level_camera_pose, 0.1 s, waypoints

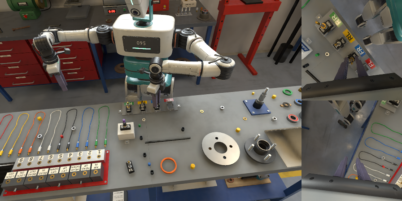R -497 655 737, 0 100 0, 33 0 -94, 34. L 11 751 685, 0 100 0, 41 0 91, 28. Base. Camera 797, -2 73 68, 100 3 0
R376664434500600500533500406034 L503688421500600500541500591028 B500500500

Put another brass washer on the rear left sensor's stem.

L503686421500600500541500591031 B499500500
